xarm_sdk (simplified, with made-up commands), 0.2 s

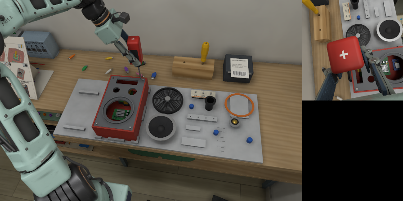R 544 -47 265, 3 -45 -89, -100 -8 0, 41. Base. Camera -47 -259 862, 55 17 -82, 17 -98 -9
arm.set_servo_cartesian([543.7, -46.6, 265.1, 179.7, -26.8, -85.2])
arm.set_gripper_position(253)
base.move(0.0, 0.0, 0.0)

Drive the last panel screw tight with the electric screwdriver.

arm.set_servo_cartesian([560.8, -46.4, 258.5, 180.4, -26.9, -81.3])
arm.set_gripper_position(194)
base.move(0.1, 0.1, 0.0)
